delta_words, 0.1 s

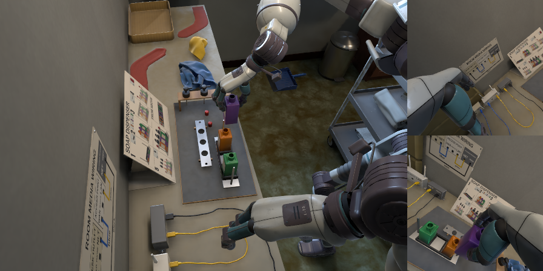R 103 784 722, 1 100 -1, -99 1 -14, 44, tips 21 25 153, 33 90 155, 9 90 155. L 122 541 164, 0 100 0, 100 0 -2, 119, tips 21 13 152, 30 -130 154, 6 -130 154. Base. Camera 1054, 0 81 59, 100 0 0

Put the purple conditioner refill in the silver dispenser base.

R left 4 down 4 near 53 tipaway 0 close 14t503529492i498485497m499485496 L right 0 tipaway 0 B500500500
